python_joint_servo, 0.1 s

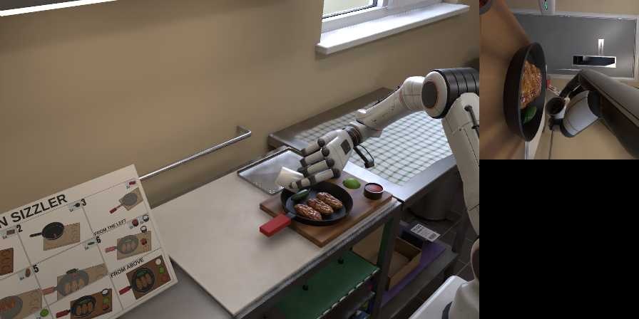R joints 33 49 81 -74 -128 32, 639 -79 108, 55 67 -50, -64 72 27, 31, tips 22 31 176, 22 102 178, 9 64 89, -15 61 80, -31 60 72. Torso joints 529. Base. Camera -54 759 798, 64 -58 -50, -67 -75 0
arm.servo_j([0.571, 0.848, 1.409, -1.293, -2.241, 0.551])
arm.gripper.move(0.031)
arm.move_thumb(0.022, 0.031, 0.176)
arm.move_index(0.022, 0.102, 0.178)
arm.move_middle(0.009, 0.064, 0.089)
arm.move_ring(-0.015, 0.061, 0.080)
arm.move_little(-0.031, 0.060, 0.072)
torso.move(0.529)
base.move(0.000, 0.000, 0.000)

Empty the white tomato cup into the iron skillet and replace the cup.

arm.servo_j([0.577, 0.851, 1.413, -1.287, -2.246, 0.516])
arm.gripper.move(0.015)
arm.move_thumb(0.024, 0.062, 0.168)
arm.move_index(0.025, 0.073, 0.170)
arm.move_ring(-0.015, 0.062, 0.079)
arm.move_little(-0.030, 0.059, 0.072)
